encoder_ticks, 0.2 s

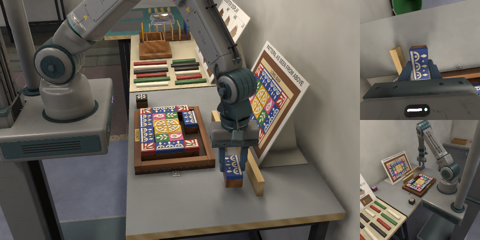R joints 10 44 -30 103 32 42 37, 496 -274 72, 0 0 -100, -100 8 0, 41. Torso joints 531. Base. Camera 308 -972 640, 7 85 -52, 99 -10 -3
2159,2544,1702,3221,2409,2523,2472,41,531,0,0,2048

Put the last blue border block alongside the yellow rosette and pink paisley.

2078,2465,1690,3330,2391,2488,2502,31,531,0,0,2048
